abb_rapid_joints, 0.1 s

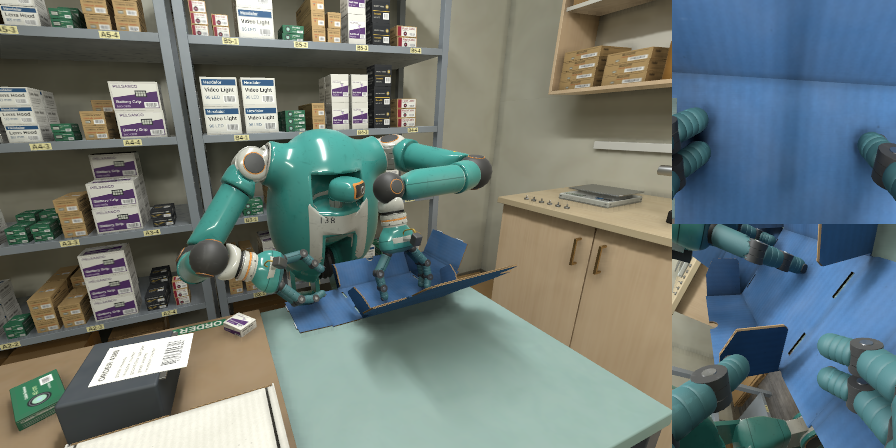R joints 26 39 2 102 -76 88 -100, 414 -164 55, 0 91 -41, 63 -32 -71, 42, tips 0 -30 145, 12 29 147, -12 29 147. L joints 87 36 -72 104 -113 91 -2, 463 31 21, 28 4 -96, 5 -100 -3, 92, tips 0 55 146, 12 -54 146, -12 -54 147. Torso joints 477. Base. Camera 1036 -342 392, -90 33 -30, 35 94 -3
T_ROB_R: MoveAbsJ [26.2,38.5,1.6,102.4,-76.5,87.9,-99.6], vmax, fine, tool0;
T_ROB_R: g_MoveTo 41.9;
T_ROB_R: Set_thumb [0.0,-30.3,145.2];
T_ROB_R: Set_index [11.5,28.6,147.1];
T_ROB_R: Set_middle [-11.5,28.6,146.9];
T_ROB_L: MoveAbsJ [86.8,36.3,-71.6,104.4,-112.9,90.7,-2.5], vmax, fine, tool0;
T_ROB_L: g_MoveTo 92.3;
T_ROB_L: Set_thumb [0.0,55.3,145.7];
T_ROB_L: Set_index [11.5,-54.0,146.5];
T_ROB_L: Set_middle [-11.5,-54.3,146.5];
Set_torso [477.4];
Set_base [0.0,0.0,0.0];

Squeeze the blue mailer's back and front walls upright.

T_ROB_R: MoveAbsJ [27.6,37.4,3.4,98.9,-76.4,90.3,-119.1], vmax, fine, tool0;
T_ROB_R: g_MoveTo 41.0;
T_ROB_R: Set_thumb [0.0,-29.7,145.2];
T_ROB_R: Set_index [11.5,28.9,147.1];
T_ROB_R: Set_middle [-11.5,29.1,146.9];
T_ROB_L: MoveAbsJ [86.5,36.0,-72.3,104.0,-113.4,90.6,-2.4], vmax, fine, tool0;
T_ROB_L: g_MoveTo 93.6;
T_ROB_L: Set_thumb [0.0,57.5,146.0];
T_ROB_L: Set_index [11.5,-54.4,146.4];
T_ROB_L: Set_middle [-11.5,-53.4,147.7];
Set_torso [476.2];
Set_base [0.0,0.1,0.0];
